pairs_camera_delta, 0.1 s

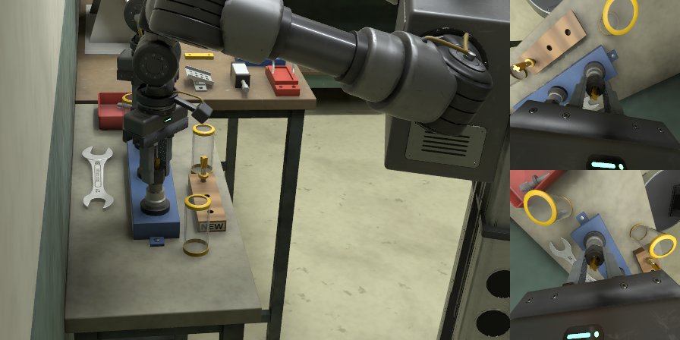R -210 -111 1589, -7 87 48, 99 14 -11, 29. L -169 4 1381, -7 87 48, -59 35 -73, 29. Base. Camera 786, 7 -87 -48

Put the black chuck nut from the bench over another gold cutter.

R: position x=-1 y=-2 z=+2 grip=-29 | L: position x=-1 y=+0 z=+3 rotation rx=-0.1 ry=+0.1 rz=-0.1 grip=-29 | base forward=+0 left=+0 turn_left=+0.0
